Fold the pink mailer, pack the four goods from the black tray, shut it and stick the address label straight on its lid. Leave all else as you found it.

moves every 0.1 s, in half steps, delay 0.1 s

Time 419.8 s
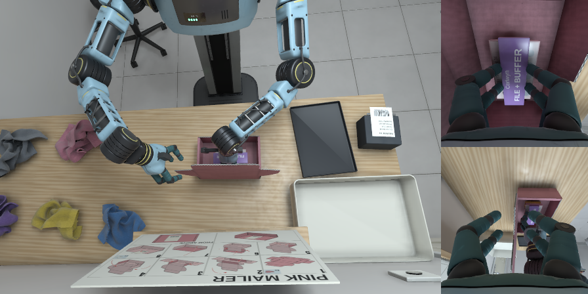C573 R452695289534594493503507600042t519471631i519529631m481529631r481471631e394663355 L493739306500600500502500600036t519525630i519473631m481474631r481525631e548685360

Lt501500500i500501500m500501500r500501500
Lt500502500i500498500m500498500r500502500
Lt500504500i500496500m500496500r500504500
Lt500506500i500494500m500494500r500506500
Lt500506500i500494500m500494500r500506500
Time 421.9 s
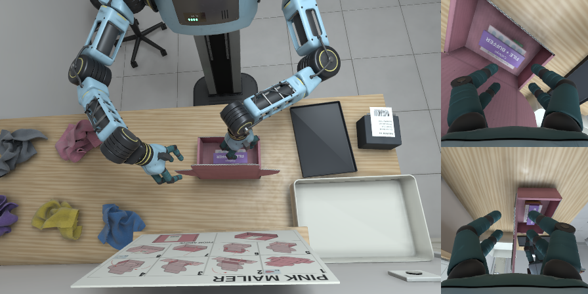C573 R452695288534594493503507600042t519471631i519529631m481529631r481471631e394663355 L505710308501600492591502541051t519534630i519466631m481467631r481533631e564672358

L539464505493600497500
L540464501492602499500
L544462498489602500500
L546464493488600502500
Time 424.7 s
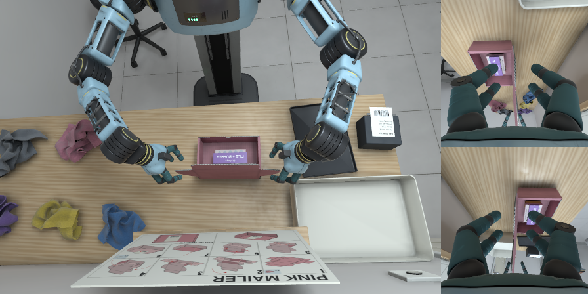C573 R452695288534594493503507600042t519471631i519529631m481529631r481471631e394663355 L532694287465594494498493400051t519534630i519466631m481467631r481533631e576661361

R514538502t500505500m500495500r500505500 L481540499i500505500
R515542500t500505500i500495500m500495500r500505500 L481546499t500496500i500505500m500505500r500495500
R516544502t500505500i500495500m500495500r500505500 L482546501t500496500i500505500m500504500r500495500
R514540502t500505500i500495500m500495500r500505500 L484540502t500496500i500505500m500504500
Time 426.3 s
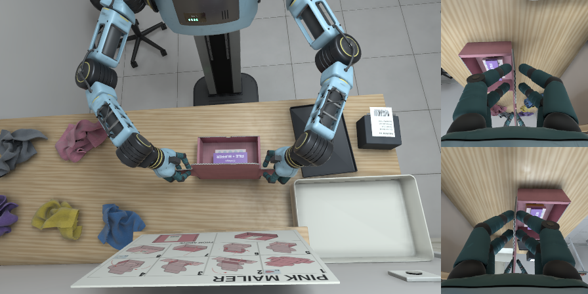C573 R456705288534594493503507600000t519493632i519510632m481508632r481492632e396668355 L528705287465594494497493400009t519514631i519489631m481484631r481515631e574666361

Rt500508496i500489495m500490495r500510495 Lt500496500i500505500
R500498504500502500500t500510495i500486493m500487493r500513493 L499500504498498499500t500496500i500505500
R501498509498516499500t500509496m500488494 L499498508500486500500t500496500i500504500
R500498515499534497500 L498498514499468502500t500501500i500502499m500501500r500499500
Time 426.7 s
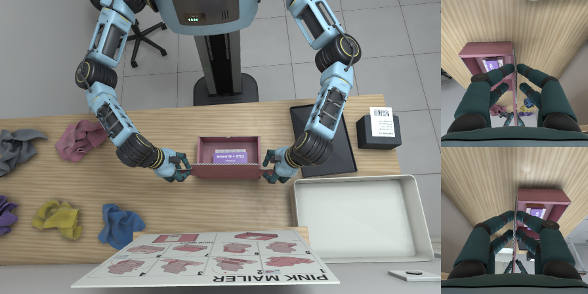C573 R456705288534594492505507600000t519494631i519508631m481507631r481493631e396668356 L528705287466594493499493400000t519509631i519493632m481482631r481517631e574666361

R504498523500554496500 L497498523500446504500t500497498i500506496m500506498r500494498e538508528
R506498528500568496500i500488494 L494500530500432504500t500494497i500511494m500511496r500489496
R510498530500576494500 L491500533500422506500t500491496i500512494m500512495r500488495
R511500530500580494500 L489500532500420506500i500511495m500509497r500491497
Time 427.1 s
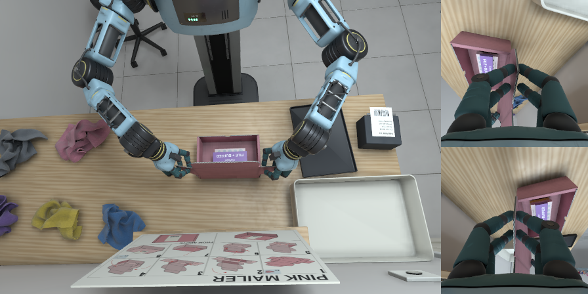C573 R457705292531593480537507592000t519494631i519508630m481508631r481494630e391671359 L527705290468593482533493406000t519510630i519495630m481489628r481509628e581668366

R515500528501582492500e488508508 L484500528501418507500m500505499
R519500527501582492500i500489495m500487494r500510495 L482500527501418507500i500509496m500504499r500498500
R522500526499582493500 L478502528501418509500
R524502527499582493500 L476502527499418508500
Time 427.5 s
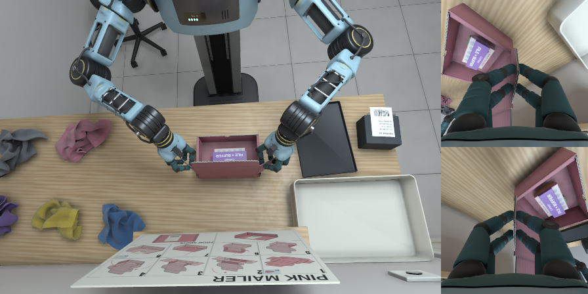C573 R459705296522592468575505566000t519494631i519508630m481508631r481493631e389672360 L525705294477592469571494430000t519510630i519495630m481490629r481507628e585670370

R526502528497582492500 L474504528497418507500
R526504526493582491500 L472504526494418509500
R529506525489580491500 L472506526492418510500
R528506522487580490500 L472506521487418510500
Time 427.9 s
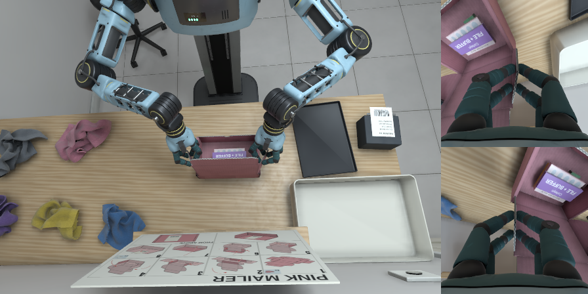C573 R462706299510591459595503531000t519494631i519508630m481507631r481493631e392674359 L522706298488591460593497464000t519509630i519495630m481490629r481507628e585671370

R529506520485578490500 L473508519485420511500
R528510522481572488500 L475510520480426511500
R519520533463552490500 L482522534465448512500
R510534549447528494500 L489534548447470509500e527532541
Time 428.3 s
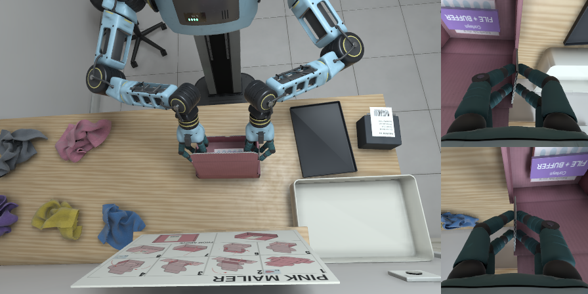C573 R466707302496587450599498489000t519494631i519508631m481507631r481493631e399677357 L518707301502586450600501507000t519509630i519495630m481490629r481506628e581675368

R504548560432510498500 L497548557433488505500r500497498
R501556561426502501500 L499556560428498501500
R500562554427496505500 L502562553427506499500
R498564547430490508500 L503564546429510495500
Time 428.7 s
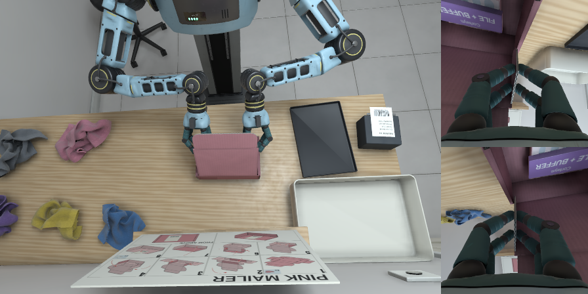C573 R467714310492563423598491482000t519494631i519508631m481508631r481493630e397684362 L518713309505563423599508514000t519509630i519495630m481489629r481506627e586681376

R498558538440488510500e492530525 L504558538437512492500
R497548529452488511500 L503548529450512491500
R498522516477492508500 L502522516478508491500
R497494503504494506500 L501496503505506493500
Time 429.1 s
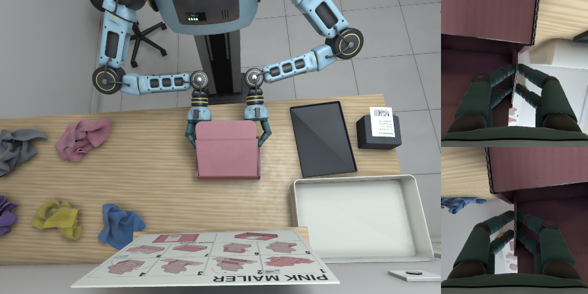C573 R467722315494534406599493492000t519494631i519508631m481507631r481493630e395690367 L518722314501533406600507504000t519509630i519495630m481490629r481506627e589688387

R497470490528496505500 L501472487528504494500
R497458480542496504500 L501460481541504495500
R498458478542496502500 L500458478543504496500
R499464480536496502500 L499464480536504495500
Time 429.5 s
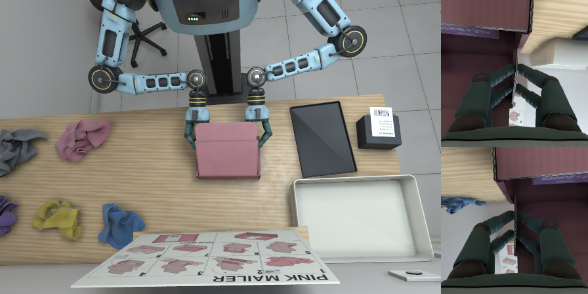C573 R466718313496550413600496493000t519494631i519508631m481508631r481493630e393686365 L519717312501550413600504503000t519509630i519494630m481490628r481506627e590683384

R498476488523496501500 L499476487525504497500
R500486496513498501500
hold
hold
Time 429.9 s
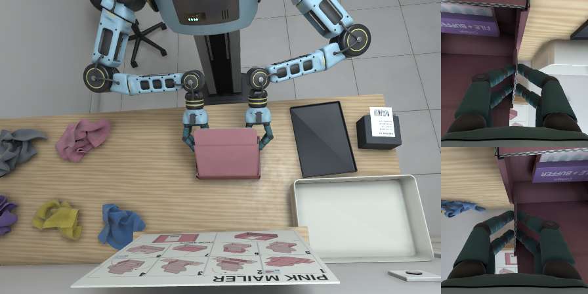C573 R466715311497559419600498494000t519494631i519508631m481507631r481493630e392683364 L519715310500559419600502502000t519509630i519495630m481490628r481507627e590680381

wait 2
Rt500504498i500494497m500494497r500506497 Lt500496498i500505498m500502499r500498499
Rt500501500i500501500m500499500r500499500 Lt500501500i500501500m500499500r500499500
Rt500498500i500502500m500502500r500498500 Lt500502500i500498500m500498500r500502500
Rt500496500i500504500m500504500r500496500 Lt500504500i500496500m500496500r500504500
Rt500488500i500510500m500511500r500490500 Lt500511500i500484500m500489501r500513501
Rt500482499i500513500m500515500r500485500 Lt500525500i500472500m500476502r500527503
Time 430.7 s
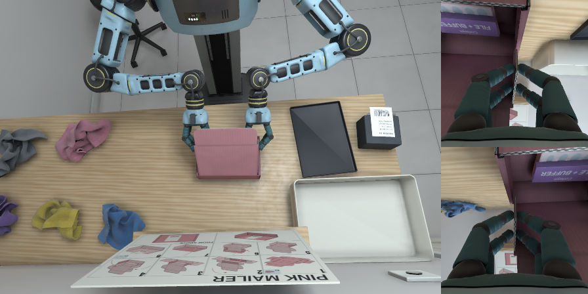C573 R466715311497559419600498494005t519491631i519511631m481510631r481490631e392683364 L519715310500559419600502502004t519512630i519492631m481488628r481509627e590680381

Rt500482499i500510500m500512500r500488500 Lt500529500i500467500m500469502r500533503
Rt500491499i500506500m500507500r500493500 Lt500522500m500477501r500524502
Rt500499500 Lr500514501
Rt500504501 Lm500495500r500506500
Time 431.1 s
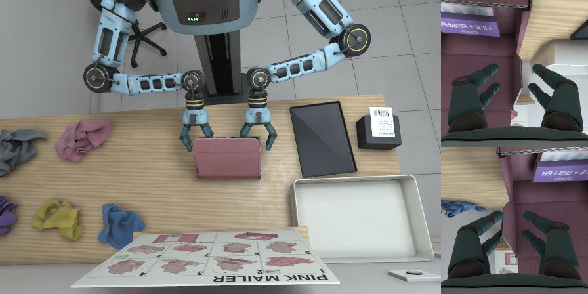C573 R466715311497559419600498494033t519473630i519522631m481523631r481477631e392683364 L519715310500559419600502502064t519541631i519461631m481461631r481539631e590680381

hold
hold
Lm500499500
hold
R499492513 L499492513
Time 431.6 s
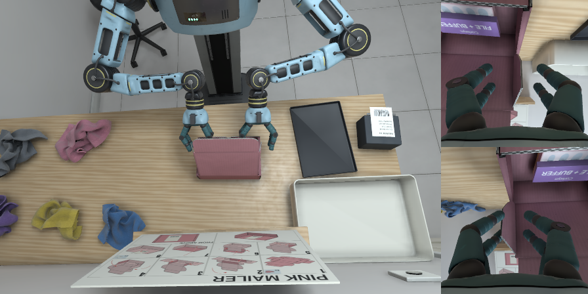C573 R466715311497559419600498494030t519477631i519523631m481523631r481477631e392683364 L519715310500559419600502502069t519543631i519457631m481458631r481543631e590680381

R501478530 L500478532
R509464547501506492500 L503468542501508498500
R525454555500516478500 L508464538504526495500
R542452556502530464500 L515472521507544492500
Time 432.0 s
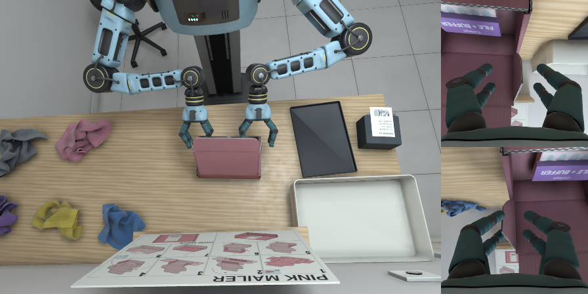C573 R467711316497559419600496493030t519477631i519523631m481523631r481476631e394684363 L519712315498559419600502499069t519543631i519457631m481457631r481543631e593678384

R558452549502540451500r500501500e577532486 L520480508509562489500
R566454544502546442500e591536489 L525490502512572487500
R568456540503550439500e595528489 L527494502512576487500
R569454538503548439500e582462457 L530500506511576489500
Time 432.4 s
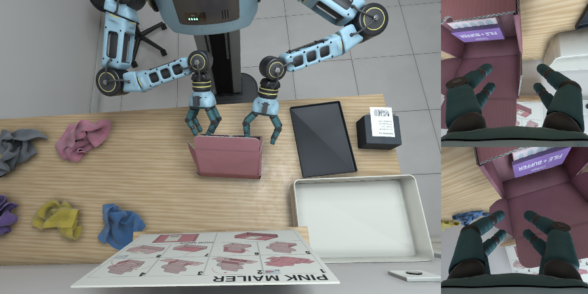C573 R475705323496561421593474475030t519477631i519523631m481523631r481477631e403688362 L521709316480564425596497472070t519543631i519457631m481457631r481543631e600670391

R564454534502546441500e567400434 L532504506511574489500
R560454528501546444500e561368430 L536510502510572491500
R556454521503548443500e560384449 L541520490511572489500
R558452511504548441500e565404468 L542530480511574489500
